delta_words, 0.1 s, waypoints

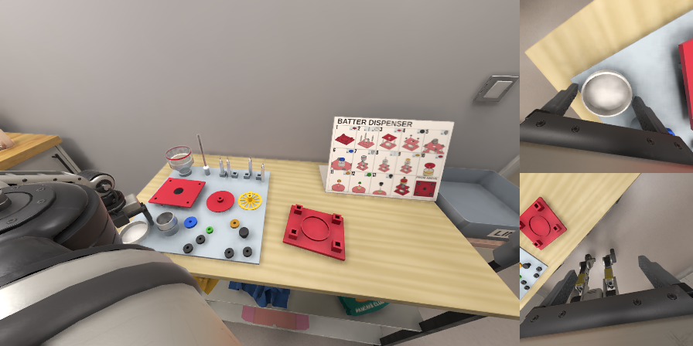R 338 203 60, 0 100 0, 78 0 -63, 110. L -413 501 319, 0 100 0, 75 0 66, 98. Base. Head 39 39. Camera 532, 0 63 78, 100 0 0

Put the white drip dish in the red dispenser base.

R near 1 L left 1 near 1 tipaway 0 close 25 B500500500 E499500
